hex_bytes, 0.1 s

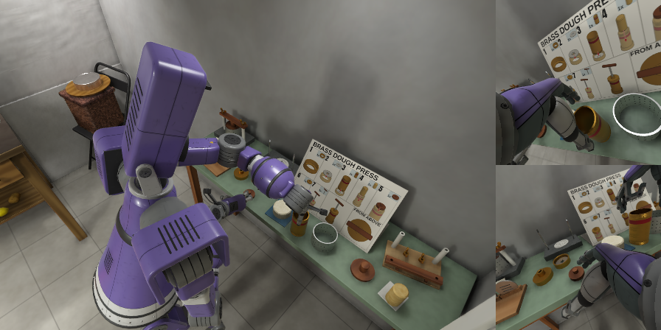R -68 937 750, -12 63 77, 99 0 15, 90, tips 15 -6 124, 24 99 125, 6 100 125, -10 40 66. L 187 876 624, 0 100 0, -30 0 -95, 85, tips 15 3 125, 24 -97 126, 7 -97 126, -10 -40 66. Base. Camera 1854, -1 71 70, 100 1 0

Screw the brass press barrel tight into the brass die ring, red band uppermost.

8008008008008008000FE8008008008008008008008008008008008007FE7FB8388008008001EB800800800800800800800800800800800800800800800
